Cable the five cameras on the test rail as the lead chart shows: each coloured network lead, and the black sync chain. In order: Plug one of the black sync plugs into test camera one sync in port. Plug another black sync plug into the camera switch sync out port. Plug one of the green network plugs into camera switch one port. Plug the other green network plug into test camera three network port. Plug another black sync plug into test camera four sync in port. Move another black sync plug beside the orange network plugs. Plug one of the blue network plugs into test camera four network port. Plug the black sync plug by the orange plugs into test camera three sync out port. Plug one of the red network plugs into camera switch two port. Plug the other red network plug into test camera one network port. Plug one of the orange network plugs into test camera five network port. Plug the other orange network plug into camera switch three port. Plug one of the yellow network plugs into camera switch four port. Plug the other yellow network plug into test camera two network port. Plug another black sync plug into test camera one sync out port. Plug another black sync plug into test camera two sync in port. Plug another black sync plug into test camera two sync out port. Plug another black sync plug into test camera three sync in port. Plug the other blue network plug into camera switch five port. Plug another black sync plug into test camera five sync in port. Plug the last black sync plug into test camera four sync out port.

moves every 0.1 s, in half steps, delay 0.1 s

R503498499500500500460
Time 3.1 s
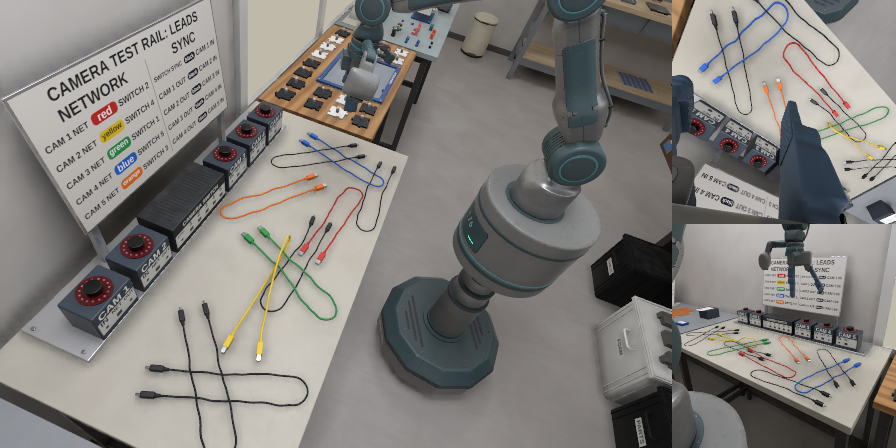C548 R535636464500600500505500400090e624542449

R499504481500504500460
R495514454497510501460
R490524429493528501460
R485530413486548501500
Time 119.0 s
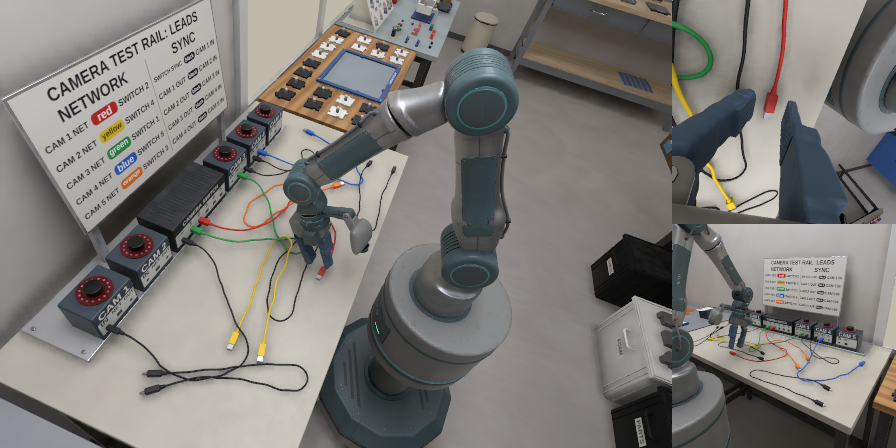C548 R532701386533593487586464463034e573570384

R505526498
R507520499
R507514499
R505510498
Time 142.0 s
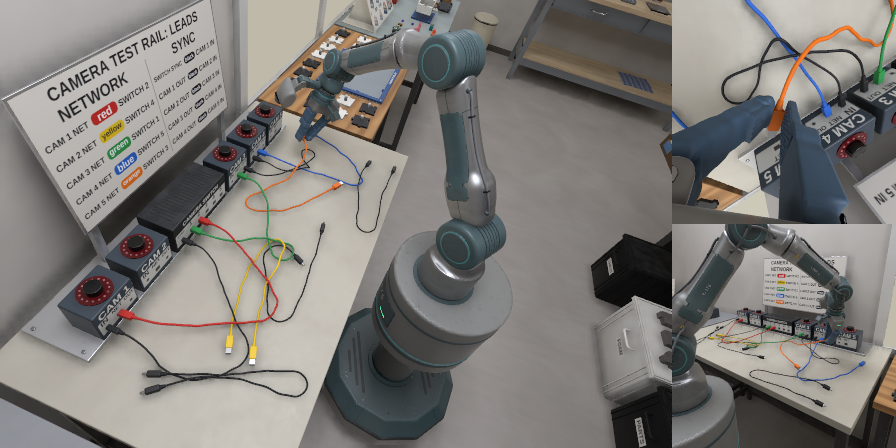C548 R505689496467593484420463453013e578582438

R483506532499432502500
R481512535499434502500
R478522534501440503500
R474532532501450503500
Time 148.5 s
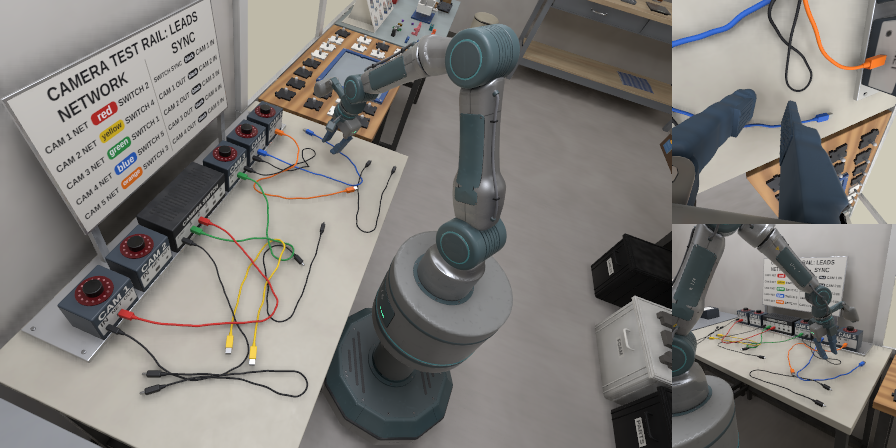C548 R529694503479594527443466575034e587573426

R556500484
R535500489
R514498496
hold
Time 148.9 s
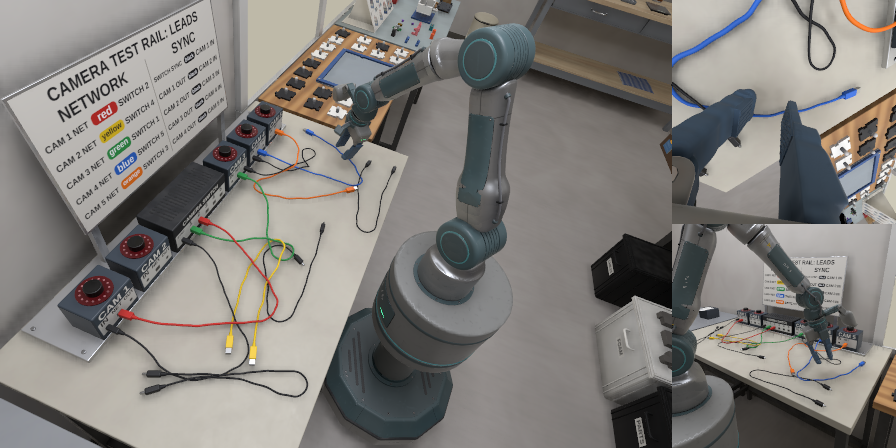C548 R540694500484594531456465583034e592570423

hold
hold
B498508500
B495523500
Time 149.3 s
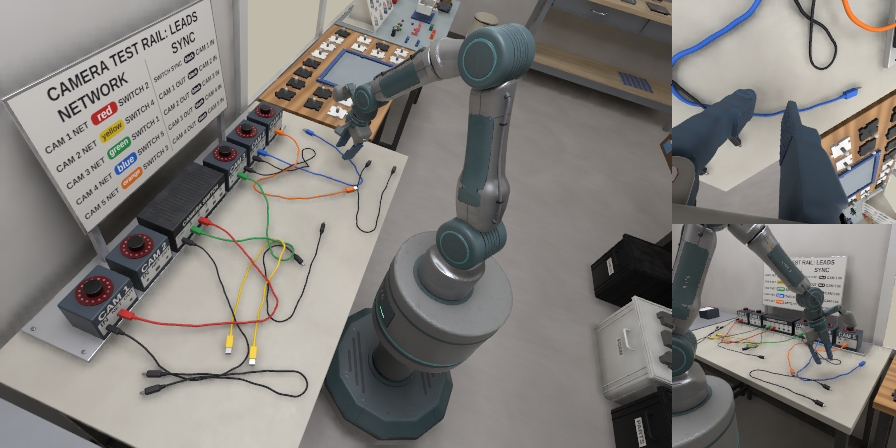C548 R540694500484594530455466583034e592570423

B492537500
B490547500
B489553500
B489552500
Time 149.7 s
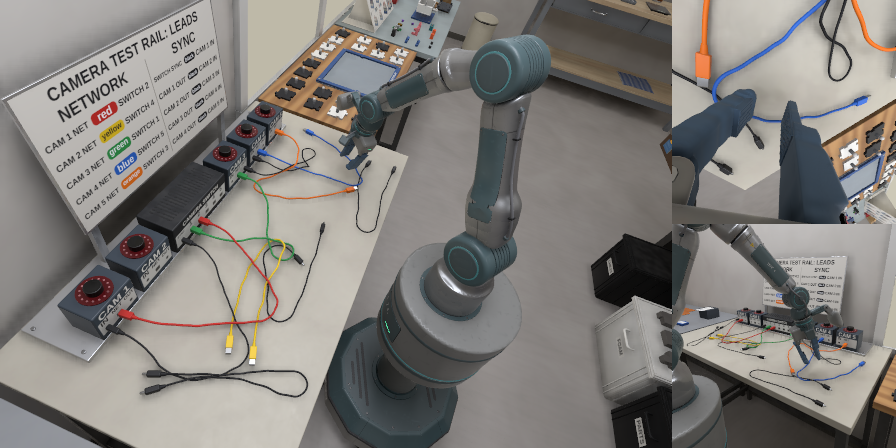C548 R544694486484594530455466583034e596570408

B490545500
B492534500
B495520500
hold
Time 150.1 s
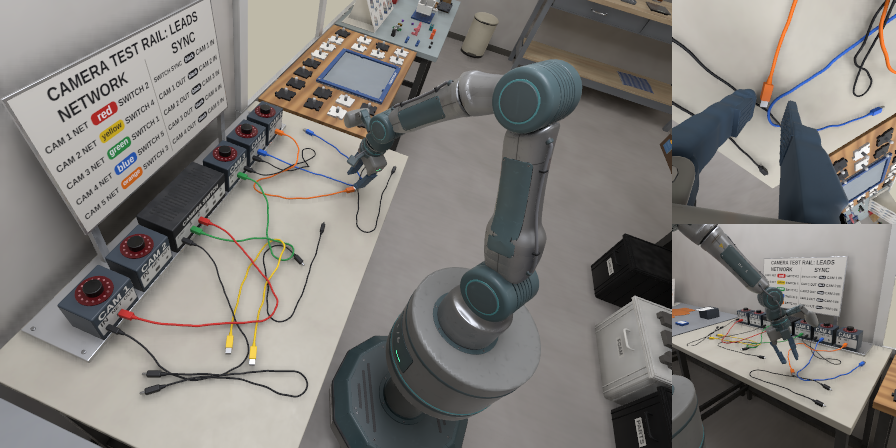C548 R549694467484594531455466583034e601571390

hold
hold
hold
hold
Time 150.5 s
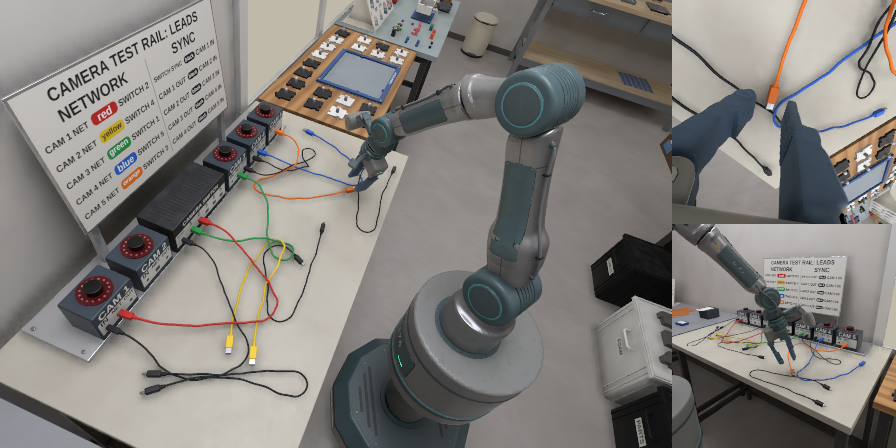C548 R550695466484594530455466583034e601571388

R497522501500500500485
R490548506
R487556507499502502500
R491548504
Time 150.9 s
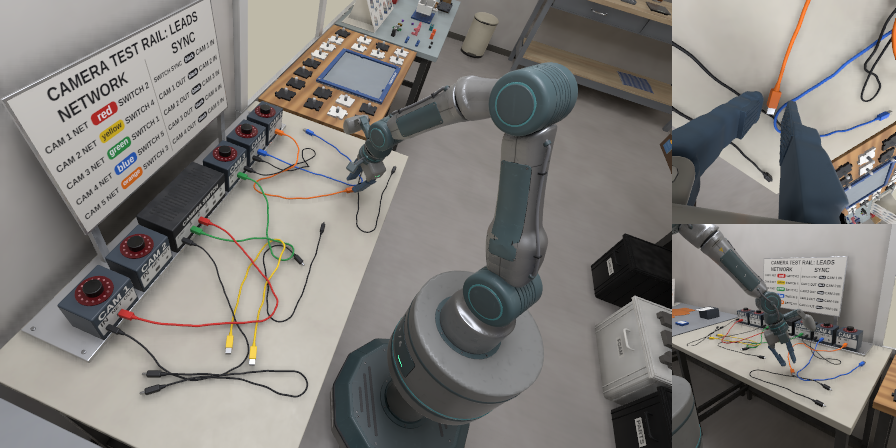C548 R549700466484594530455466583019e598573391

R496532503
R498518504
R499508502
R502508501
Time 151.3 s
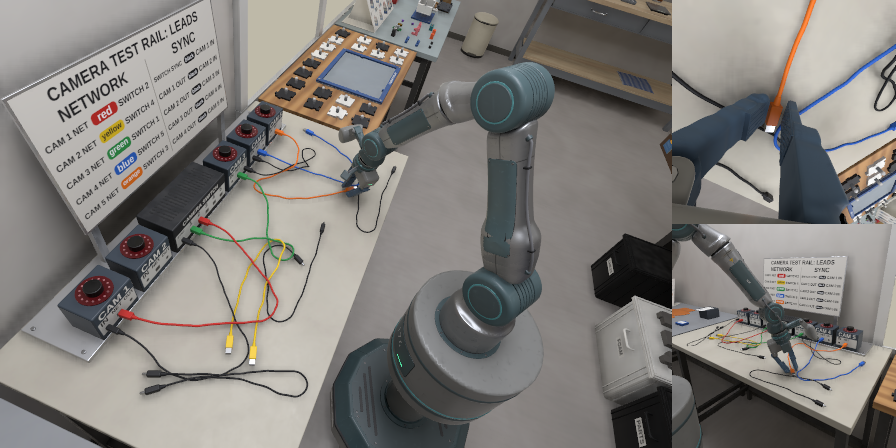C548 R547708468484594530456466583019e594576397

R503506499
R504506497
R502504496502500501481
hold
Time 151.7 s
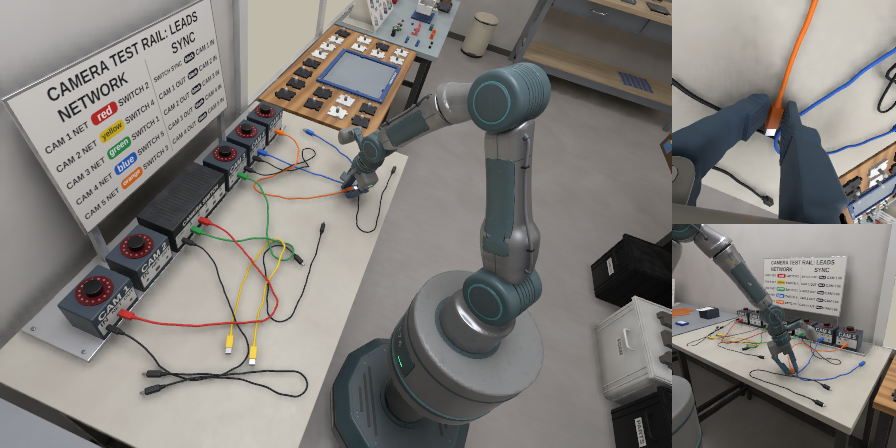C548 R547709468484594530456466583018e594577398

R501502498500500500500
hold
hold
hold
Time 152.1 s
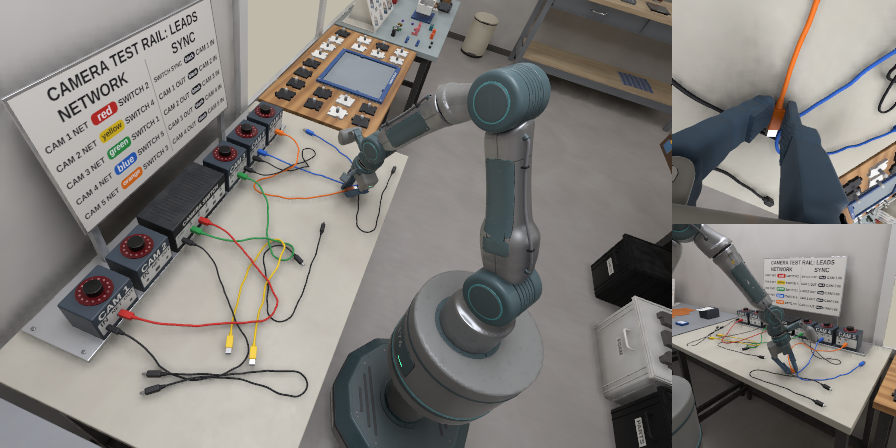C548 R547710467484594530456466583013e594577398

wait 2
R503482499
R502460496500498500500
R497432492500492500500
R487418486500480500500
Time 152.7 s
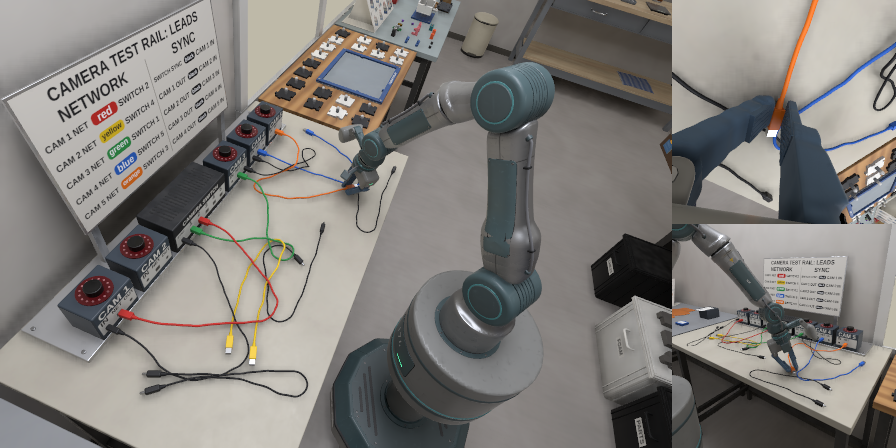C548 R547706467484594530456466583013e595575396

R456420468500462500500
R425436449502444501500
R408462438502434501500
R406486435499430502500
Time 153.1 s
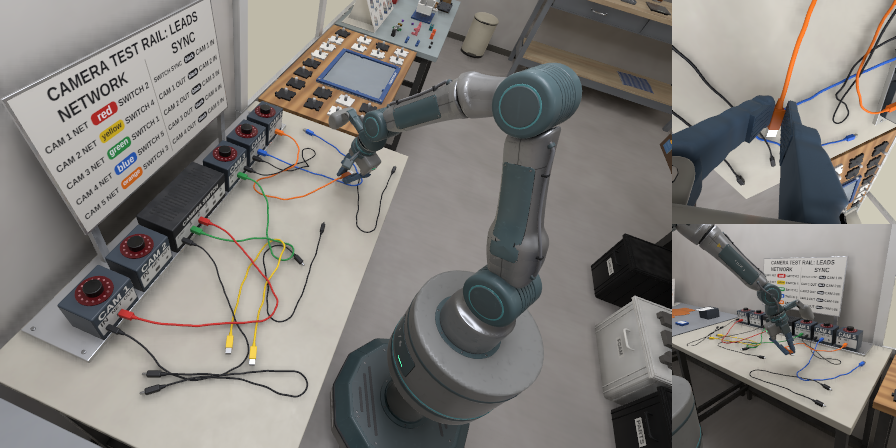C548 R538690461477594526435465567013e599570386

R409498436498428504500
R416498440498428504500
R421496440498430504500
R422498441498430504500
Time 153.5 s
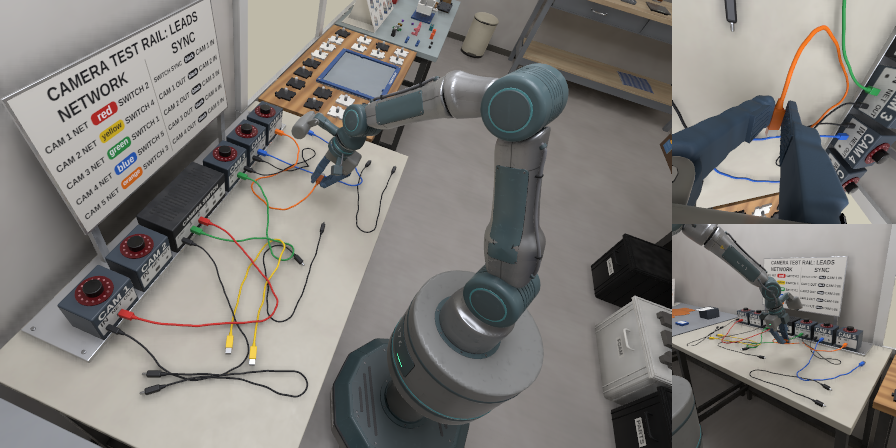C548 R518689448467594511410465525013e594572386

R422500441500428504500
R424500442498428504500
R424498442499430502500
R422498441499430502500
